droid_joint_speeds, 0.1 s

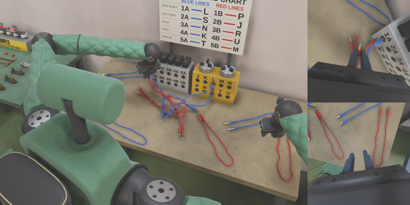R joints 76 73 -70 124 86 -74 11, 677 -332 178, 32 27 -91, 65 -76 0, 27. L joints 99 57 -101 115 71 -97 119, 739 351 141, 20 36 -91, 88 -47 0, 12. Torso joints 636. Base. Camera -256 -527 1076, 58 49 -65, 62 -78 -3

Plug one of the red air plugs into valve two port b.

[-0.02, 0.00, -0.01, 0.00, -0.02, 0.02, 0.00, 0.76, -0.02, 0.03, -0.03, 0.11, -0.46, 0.42, -0.95, 1.00, 0.015, 0.000, 0.000, 0.00]
